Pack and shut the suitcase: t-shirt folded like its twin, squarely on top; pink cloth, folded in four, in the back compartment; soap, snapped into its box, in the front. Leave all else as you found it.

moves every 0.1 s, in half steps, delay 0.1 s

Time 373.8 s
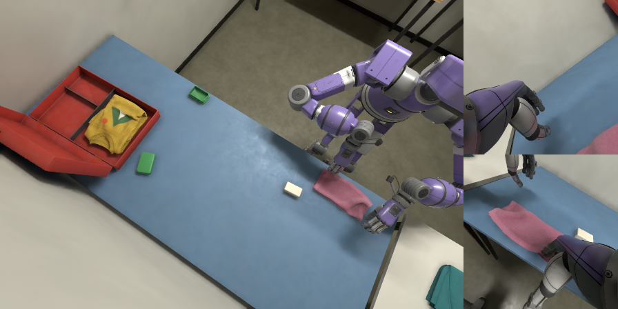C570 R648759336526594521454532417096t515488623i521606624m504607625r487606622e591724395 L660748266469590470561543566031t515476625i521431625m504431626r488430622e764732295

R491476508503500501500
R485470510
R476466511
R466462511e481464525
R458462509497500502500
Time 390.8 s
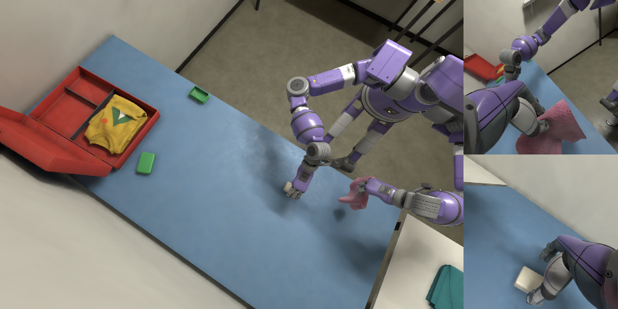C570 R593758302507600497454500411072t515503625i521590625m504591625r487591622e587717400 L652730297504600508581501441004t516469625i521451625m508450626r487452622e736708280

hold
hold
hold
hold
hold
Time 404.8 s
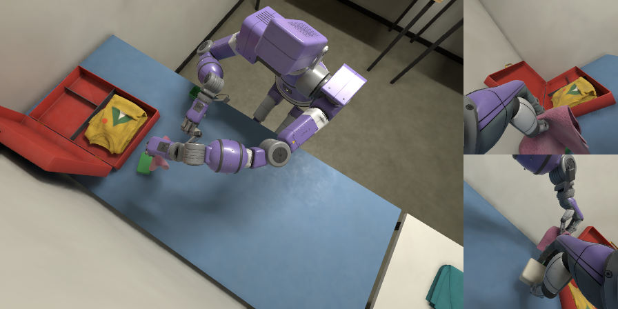C570 R472746364470591470458459419040t515517624i521572625m504572625r487572621e487743467 L441721332465593513590537475004t515468624i521450625m509449627r487452622e550702324

B523456490
B523457490
B523457491
B523457491
B521459491
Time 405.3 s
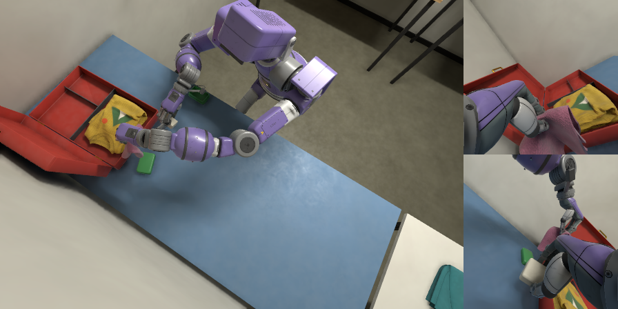C570 R446746376469591471455459420040t515517624i521572625m504572625r488573622e464743478 L414721344466593514589537472004t515468624i521450625m509449627r487452622e523702332

B521459491
B521459491
B522459491
B521460491
B520462492
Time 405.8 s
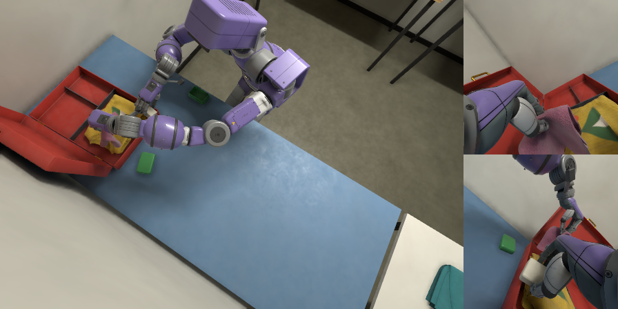C570 R421746387468591472453459422040t515517624i521572625m504572625r488573622e443743489 L388721356466593515588537469004t515468624i521450625m509449627r487452622e497702341

B519464492
B519464492
B519464492
B519465492
B517467493
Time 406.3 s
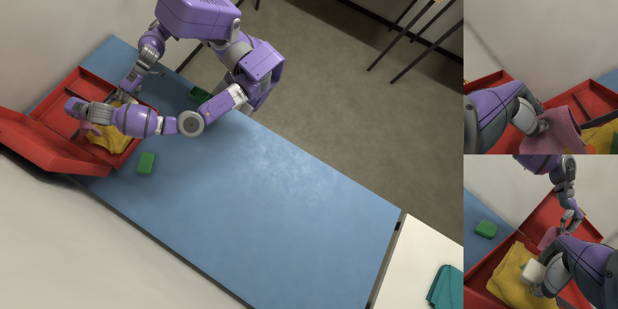C570 R400746398468591473451459423040t515517624i521572625m504572625r488573622e425743499 L366721368467593516587537467004t515468624i521450625m509449627r487452622e474702350

B517468493
B516470494
B516471494
B515472494
B514473494
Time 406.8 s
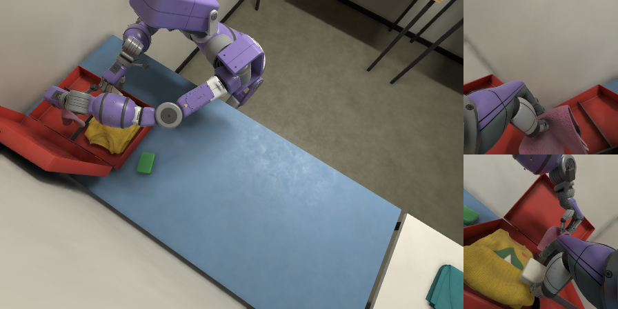C570 R382746407467591473449459424040t515517624i521572625m504572625r488573622e409743508 L347721379467593517586537465004t515468624i521450625m509449627r487452622e455702358

B513475494
B512477495
B511479495
B510480496
B510482496
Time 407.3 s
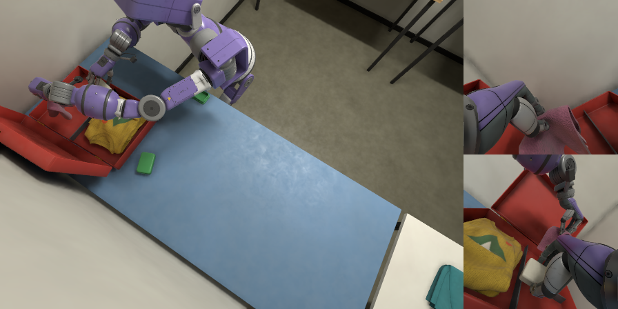C570 R368746415466591474447459425040t515517624i521572625m504572625r488573622e397743515 L333721387467593518585537463004t516468624i521450626m509449627r487452622e440702364

B509483496
B508485497
B507487497
Rt502518496m501494498r499497499 B506489498
B505490498
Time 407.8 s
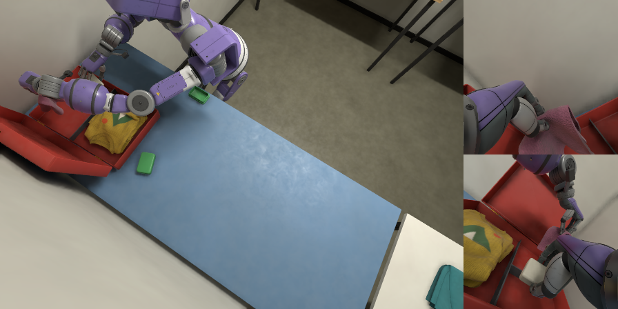C570 R359746421466591474446459426040t515517624i521572625m504572625r488573622e390743520 L323721393468593518585537462004t516468624i521450626m509449627r487452622e430702369

B504492498
B503494498
B503495499
hold
Rt499519497m500495499r500499500
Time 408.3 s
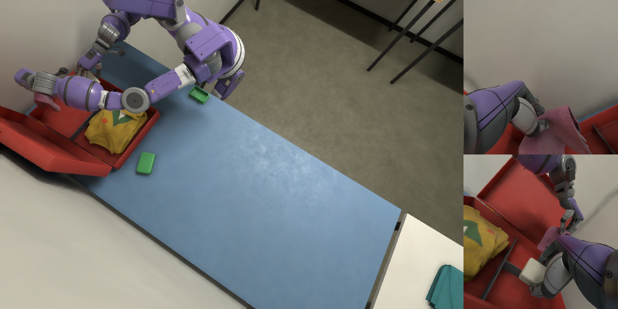C570 R355746423466591475446459427040t517517624i521572625m504572625r487572621e386743523 L319721396468593518585537462004t516468624i521450626m509449627r487452622e426702371

hold
hold
hold
hold
hold
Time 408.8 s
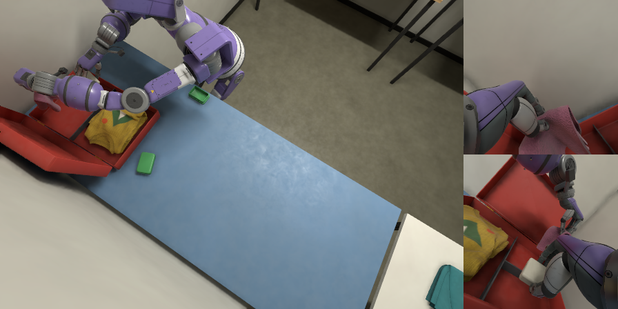C570 R354746423466591475446459426040t516517624i521572625m504572625r487572622e386743523 L319721396468593518585537462004t516468624i521450626m509449627r487452622e426702371

hold
hold
hold
hold
E493495
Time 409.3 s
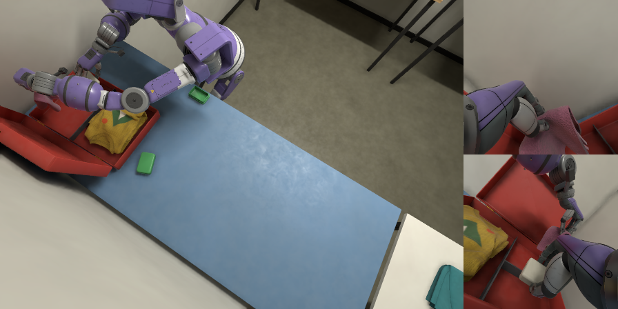C570 R354746423466591475446459426040t516517624i521572625m504572625r487572622e386743523 L319721396468593518585537462004t516468624i521450626m509449627r487452622e425702371

E477484
E463475
E464476
hold
hold
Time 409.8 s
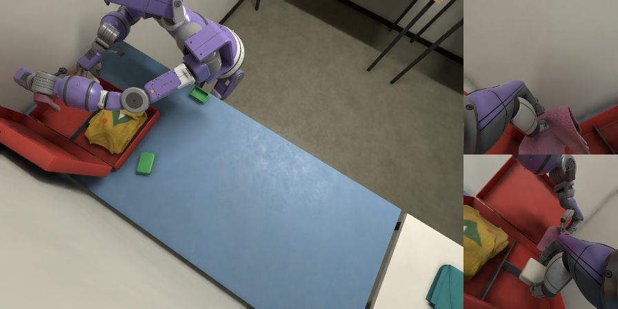C570 R354746423466591475446459426040t516517624i521572625m504572625r487572622e386743523 L319721396468593518585537462004t516468624i521450626m509449627r487452622e425702371

hold
hold
hold
hold
hold
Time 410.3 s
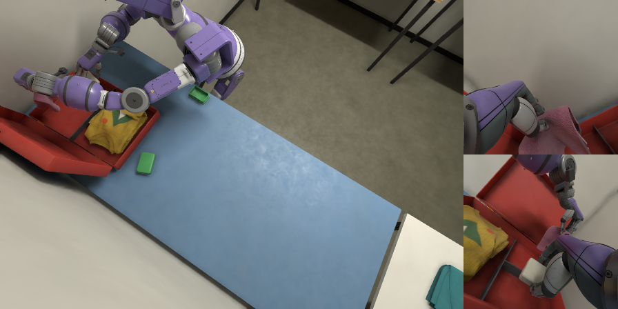C570 R354746423466591475446459426040t516517624i521572625m504572625r487572622e386743523 L319721396468593518585537462004t516468624i521450626m509449627r487452622e425702371

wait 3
Rt499519496r501498500
hold
L497502501
L495504504
L492504507501500503500
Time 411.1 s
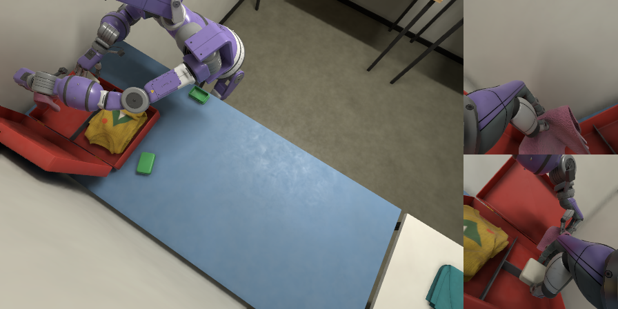C570 R354746423466591475446459426040t515517624i521572625m504572625r487573622e386743523 L319721396468593518585537462004t516468624i521450626m509449627r487452622e425702371

L489506508
L486510508503500504500
L485514510503500504500
L484516512502500505500e492498510
L483518511502500505500e492494511
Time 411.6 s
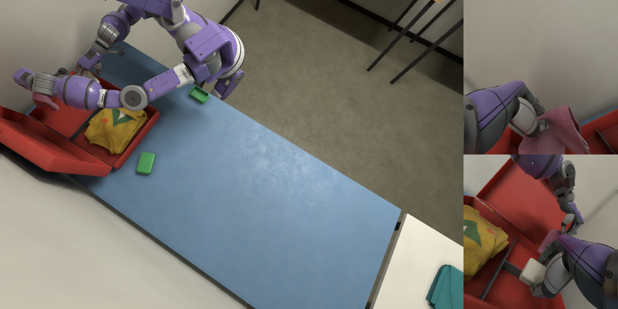C570 R354746423466591475446459426040t515517624i521572625m504572625r487573622e386743523 L316723398466592520584539462004t516468624i521450626m509449627r487452622e424703374

L483522511502500505500e491496513
L483528511503500506500e490504515
L485528510503500506500e493506512
Rt501518496r500497499 L487528507503500506500e496508511
L492532507503500506500e495514509
